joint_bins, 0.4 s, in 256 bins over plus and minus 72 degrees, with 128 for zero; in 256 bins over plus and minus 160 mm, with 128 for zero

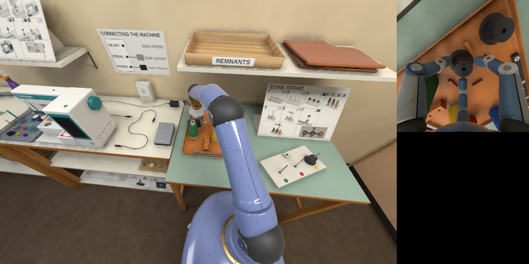R joints -26 47 -3 72 -3 51 89, 630 235 840, 20 0 -98, 45 -89 10, 48, tips 0 -32 147, 28 16 146, -27 16 146. Torso joints 449. Base. Camera 17 160 1469, 64 7 -77, 11 -99 0

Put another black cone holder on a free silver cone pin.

129 129 129 128 127 127 129 84 128 128 128 127 127 128 129 127 128 128 128 128 128
